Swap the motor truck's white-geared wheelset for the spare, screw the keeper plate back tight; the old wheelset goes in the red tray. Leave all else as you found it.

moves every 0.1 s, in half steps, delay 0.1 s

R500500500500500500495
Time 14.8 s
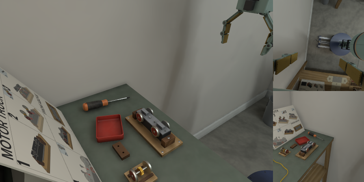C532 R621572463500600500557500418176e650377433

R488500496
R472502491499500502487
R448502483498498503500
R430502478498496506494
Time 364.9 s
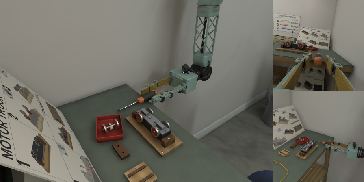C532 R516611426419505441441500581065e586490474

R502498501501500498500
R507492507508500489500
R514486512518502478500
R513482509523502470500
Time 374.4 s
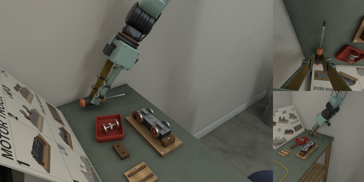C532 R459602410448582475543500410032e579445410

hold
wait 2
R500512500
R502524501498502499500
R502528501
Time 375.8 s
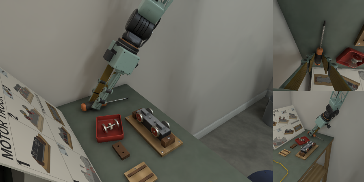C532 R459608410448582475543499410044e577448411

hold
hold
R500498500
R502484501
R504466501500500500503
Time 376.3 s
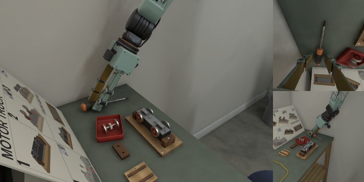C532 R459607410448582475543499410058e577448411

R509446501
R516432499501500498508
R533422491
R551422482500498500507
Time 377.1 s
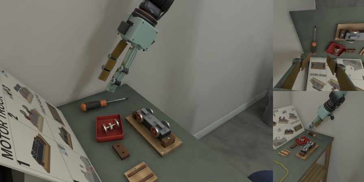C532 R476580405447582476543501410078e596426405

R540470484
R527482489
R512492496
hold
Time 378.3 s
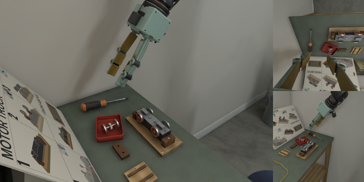C532 R484574402449582475543500410078e604418402

hold
hold
hold
hold
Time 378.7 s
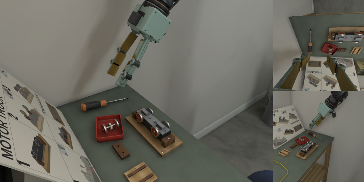C532 R484574402449582475543500410078e604418402

done
